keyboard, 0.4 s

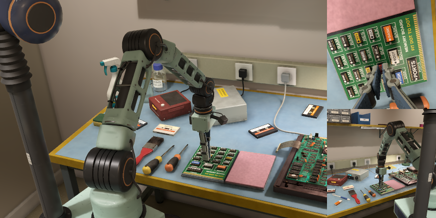R 61 950 1423, -1 100 -1, -40 -2 -92, 7. Base. Camera 1815, -5 46 89, 99 10 0

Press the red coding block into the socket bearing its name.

> f20 x7
